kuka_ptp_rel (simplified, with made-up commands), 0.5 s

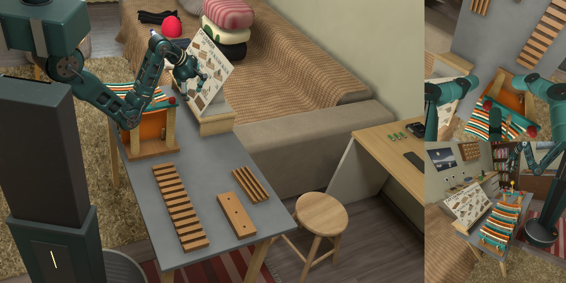R joints 41 29 126 -16 -103 -165, 408 -324 1214, 18 -17 -97, -40 89 -23, 50, tips 0 -33 152, 29 17 152, -29 17 152. Torso joints 838. Base. Camera -763 -452 2014, 75 1 -66, 11 -99 11

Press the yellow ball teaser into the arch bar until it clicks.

PTP_REL {A1 0.91, A2 -0.14, A3 0.25, A4 0.51, A5 0.20, A6 0.12}
GRIP(49.8)
